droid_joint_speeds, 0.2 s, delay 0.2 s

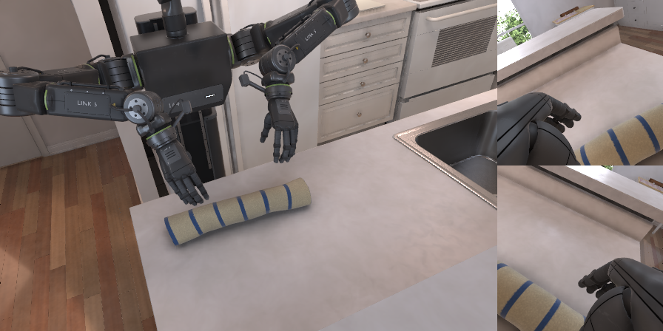R joints 115 45 -110 113 81 -56 81, 522 -94 126, -11 32 -94, 99 -1 -12, 80, tips 13 -8 104, 18 84 106, 3 86 106, -11 86 102, -23 84 88. L joints 128 46 -120 121 76 -50 89, 503 94 148, 0 -32 -95, -100 1 0, 81, tips 12 7 104, 18 -86 105, 4 -86 105, -10 -86 102, -23 -83 89. Torso joints 700. Base. Camera 1167 -177 643, -76 24 -60, 36 93 -8

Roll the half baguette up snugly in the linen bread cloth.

[0.00, 0.02, 0.00, 0.04, -0.07, 0.00, 0.03, 0.00, 0.000, 0.000, 0.000, 0.000, 0.000, 0.000, 0.000, 0.000, 0.000, 0.000, 0.000, 0.000, 0.000, 0.000, 0.000, 0.00, 0.00, 0.00, 0.00, 0.00, 0.00, 0.00, 0.00, 0.000, 0.000, 0.000, 0.000, 0.000, 0.000, 0.000, 0.000, 0.000, 0.000, 0.000, 0.000, 0.000, 0.000, 0.000, 0.000, 0.000, 0.000, 0.00]
